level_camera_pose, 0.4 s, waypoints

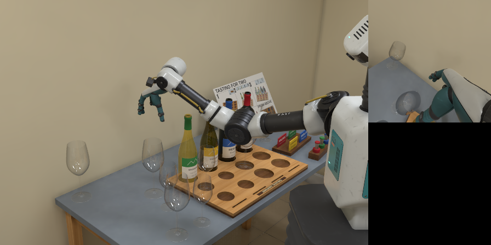R -121 641 1588, 0 100 0, -75 0 66, 96, tips 15 -9 124, 23 102 125, 7 103 126, -10 40 66, -21 39 59. Base. Camera 989, 0 39 92, 100 0 0
R470660647500600500425500566096t500500500i500500500m500500500r500500500l500500500 B500500500

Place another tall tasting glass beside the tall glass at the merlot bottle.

R470691646t500499500m500500499l499500500
